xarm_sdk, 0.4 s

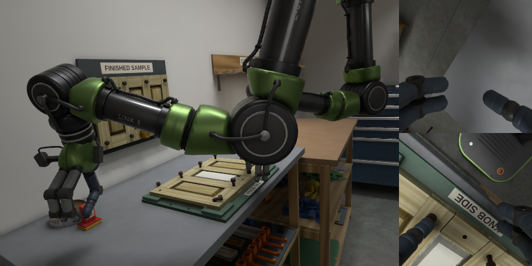R 309 -34 42, 2 -1 -100, -70 71 -2, 74, tips 0 -46 145, 12 45 146, -12 45 146. L 451 439 92, -18 33 -93, 44 -81 -38, 36, tips 0 27 129, 12 -26 130, -12 -26 131. Base. Camera 3 678 320, 56 -81 -19, -83 -55 -9
right.set_servo_cartesian([308.6, -33.9, 42.4, -178.8, 0.8, -135.2])
right.set_gripper_position(498)
right.move_thumb(0.0, -46.1, 144.5)
right.move_index(11.5, 45.0, 146.5)
right.move_middle(-11.5, 44.7, 146.1)
left.set_servo_cartesian([450.7, 438.5, 92.2, -157.9, 0.0, 28.4])
left.set_gripper_position(243)
left.move_thumb(0.0, 27.1, 129.4)
left.move_index(11.5, -26.0, 130.1)
left.move_middle(-11.5, -26.2, 131.0)
base.move(0.0, 0.0, 0.0)

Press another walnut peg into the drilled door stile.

right.set_servo_cartesian([303.6, -34.4, 25.2, -181.6, 0.0, -135.2])
right.set_gripper_position(409)
right.move_thumb(0.0, -43.8, 147.1)
right.move_index(11.5, 44.9, 146.5)
right.move_middle(-11.5, 44.1, 146.5)
left.set_servo_cartesian([451.1, 438.5, 92.4, -157.9, 0.0, 28.4])
left.move_thumb(0.0, 26.9, 129.3)
left.move_index(11.5, -26.1, 130.1)
left.move_middle(-11.5, -25.8, 130.8)
base.move(0.1, 0.1, 0.0)
